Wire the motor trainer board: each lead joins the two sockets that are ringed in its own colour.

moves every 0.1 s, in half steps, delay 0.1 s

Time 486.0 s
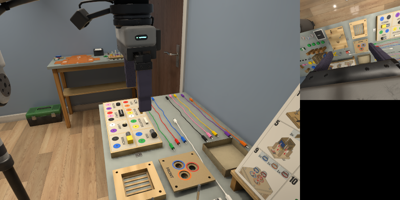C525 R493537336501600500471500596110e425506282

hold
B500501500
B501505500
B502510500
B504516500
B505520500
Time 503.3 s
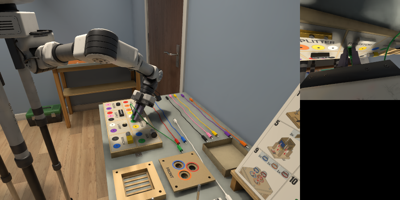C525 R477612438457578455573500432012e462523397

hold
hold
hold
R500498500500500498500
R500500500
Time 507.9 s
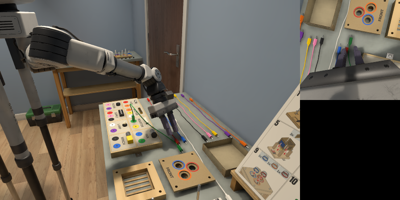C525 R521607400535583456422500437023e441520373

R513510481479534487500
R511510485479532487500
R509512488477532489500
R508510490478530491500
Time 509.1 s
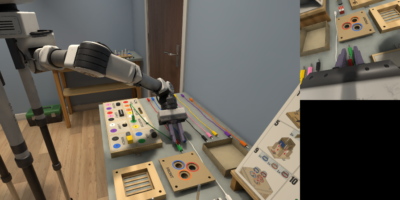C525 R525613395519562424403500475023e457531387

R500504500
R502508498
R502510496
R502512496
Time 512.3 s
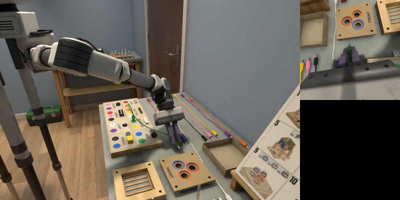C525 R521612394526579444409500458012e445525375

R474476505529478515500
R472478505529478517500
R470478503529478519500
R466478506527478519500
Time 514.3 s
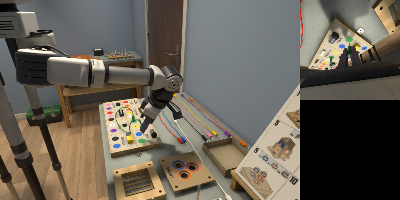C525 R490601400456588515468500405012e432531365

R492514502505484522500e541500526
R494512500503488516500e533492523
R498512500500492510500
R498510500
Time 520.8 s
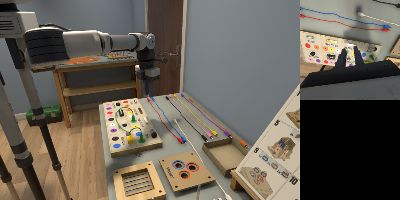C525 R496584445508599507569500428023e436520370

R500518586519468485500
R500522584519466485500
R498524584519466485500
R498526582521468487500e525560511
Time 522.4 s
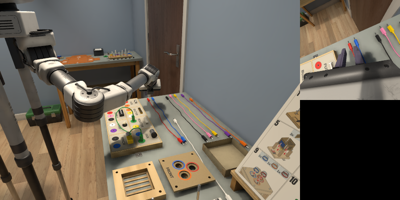C525 R495607500489570570599500514023e449569385

R497524516520474503500
R498520510514482503500
R498520506508488502500
R498518504
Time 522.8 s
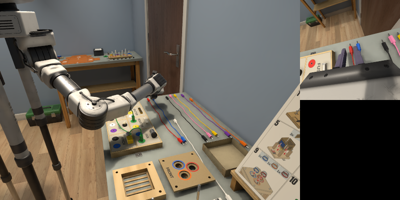C525 R494612503478562576596500528023e449578389

R500512502500498500500
R500506500
hold
hold
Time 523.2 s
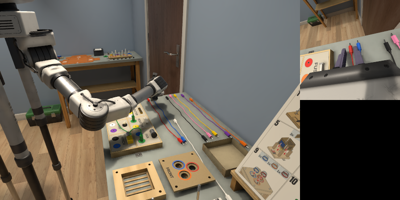C525 R494613503477562575596500529023e449578390

hold
R498502502
R496504506
R494506508
R494506508
R496508506
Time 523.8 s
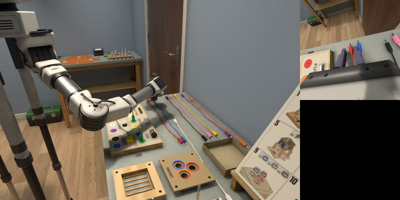C525 R494614504477562575596500529023e449579391

R498510506
R498510506
R498510506
R498510504
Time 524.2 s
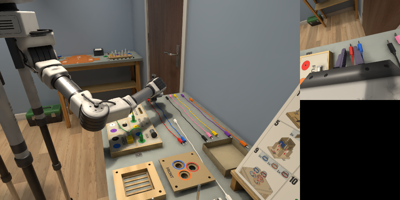C525 R493616505477562575596500529023e449580391

R498512502
R500512500
R500512500
R500500500
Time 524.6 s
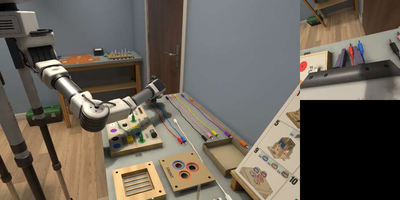C525 R493618506477561576596500529023e449581392

hold
hold
hold
hold
hold
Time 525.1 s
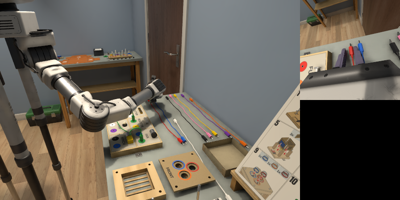C525 R493618506477562575596500529023e449581392

R502500500500500500477
hold
hold
hold
hold
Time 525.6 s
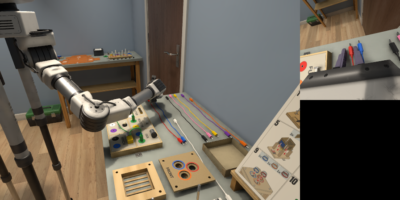C525 R493618506477562575596500529013e449580392

hold
R500498498
R496490498494504498500
R494480496488512497500
R490476494480518495500
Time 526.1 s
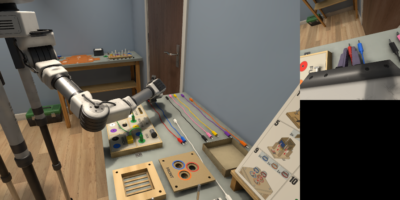C525 R493617505479564574596500527012e450577390

R488478493474524493500
R486478493470526493500
R486478493470526495500
R484478491470524497500
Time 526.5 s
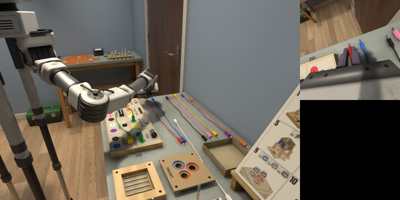C525 R490612504494577563599500511012e454562387

R479478489468524499500
R477478489468526501500
R477478487470526501500
R477478487470526503500
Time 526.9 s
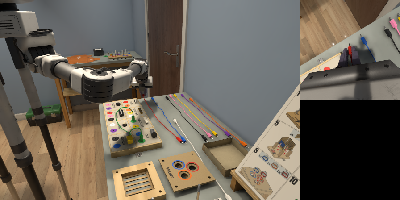C525 R485608502503589545600500493012e459547390

R475478485470526505500
R473480485470526505500
R473480485470526507500
R473480485470526509500
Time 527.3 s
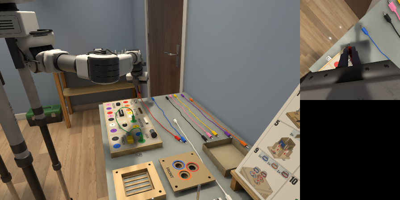C525 R480603499506597524597500475012e464535397

R473482485470524509500
R473486485470524511500
R473488485471526513500
R473490485473526515500
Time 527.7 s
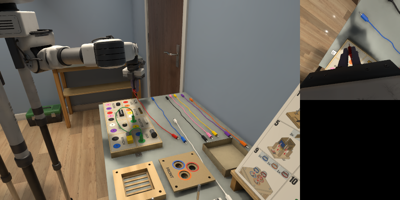C525 R474600496501600503590500457012e468527407

R473492485473524515500
R475496485473524515500
R475498487475524517500
R477500487477526519500
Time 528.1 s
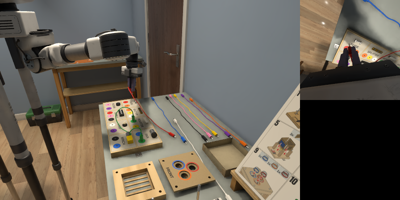C525 R469599493489598484581500442012e471525415

R479504487477526519500
R481506489477524521500
R484510491477524521500
R488514493479526523500
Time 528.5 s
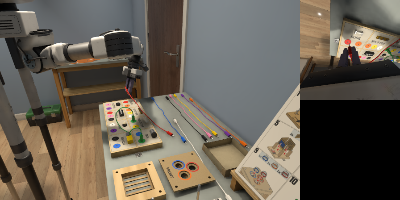C525 R464599491471592472569500428012e473527420

R490516492481524523500
R492514494485520521500
R494512496489516515500
R496512498492512510500
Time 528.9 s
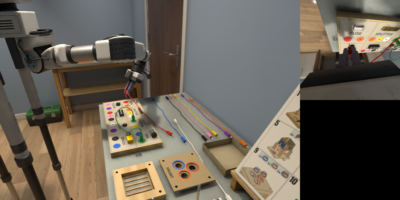C525 R463602490453582468557500418012e474532423

R496512498494508506500
R498510500
R500506500
R500504500
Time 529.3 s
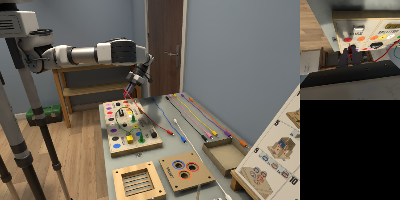C525 R462604489448579468552500415012e474534424

R500502500
hold
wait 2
R498504500
R496508502
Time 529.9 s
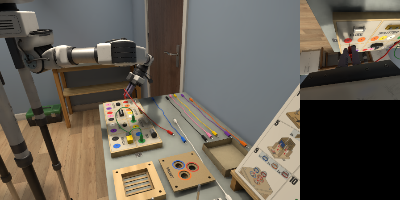C525 R462605489448579468553500415012e474534424

R496512502
R498512502
R500512500
R500512500
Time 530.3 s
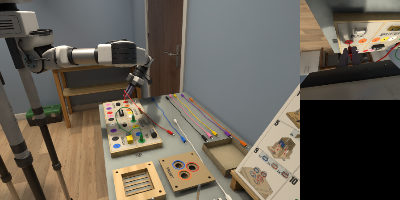C525 R461607490448579468553500415012e474535425

R500512500
R500512500
R500514500
R500514500
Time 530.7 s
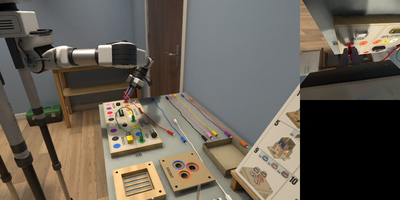C525 R461609490448579468553500415012e475537425

R500514500
R500518500
R498520500
R498520500
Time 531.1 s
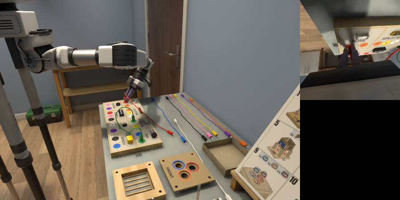C525 R462611490448579467553500415012e475538426

R498522500
R500502500500500500500
hold
hold
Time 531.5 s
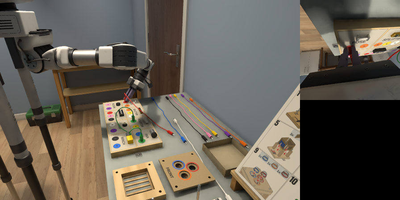C525 R462611490447578467553500415012e475538426

hold
hold
hold
R498500500502500500500
R498502500
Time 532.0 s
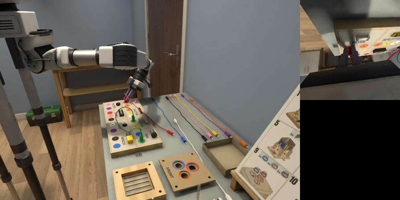C525 R462611490447578467553500415012e475538425

hold
hold
R498502500500500500516
hold
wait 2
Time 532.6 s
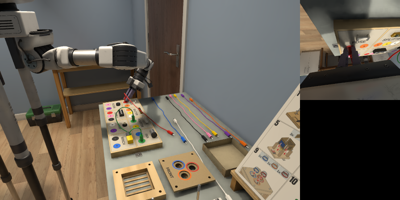C525 R462611490448579467553500415012e475538425

hold
hold
R504494500502502498500
R512484499504508494500
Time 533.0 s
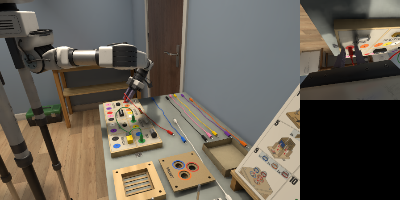C525 R461611490448579468552500415028e475537425

R518474497505516488500
R522472493509524482500
R524474489511528477500
R525474483511530477500
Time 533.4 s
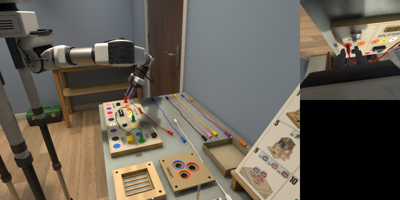C525 R466606488454586480539500408028e472531416

R529472479509530476500
R531472473507528476500
R533470468507528476500
R534470464505530474500
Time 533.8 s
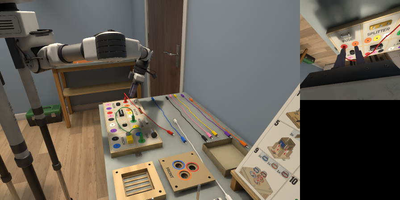C525 R472600483467594494519500402028e466523403

R536468460503530474500
R538468458501530474500
R540466454501528476500
R542468450499528476500e456470450
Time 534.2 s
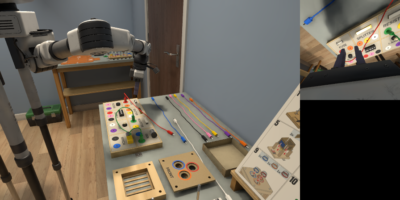C525 R480593474484599500497500400028e457514393

R542468448499530474500e460492452
R542470446497530474500e462494458
R541470444495530474500e464496462
R543470444493530474500e468504465
